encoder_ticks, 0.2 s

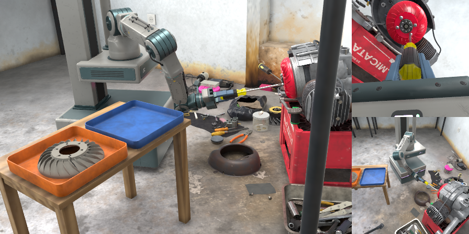R joints 47 90 22 114 -56 -96 -84, 566 -73 352, 97 14 19, -6 -63 78, 31. Torso joints 108. Base. Camera 746 -1589 952, -25 87 -42, 97 25 -6
2588,3076,2303,3341,1415,959,1087,31,108,0,0,2048

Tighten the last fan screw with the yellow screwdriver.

2590,3073,2305,3342,1417,959,1088,21,108,0,0,2048
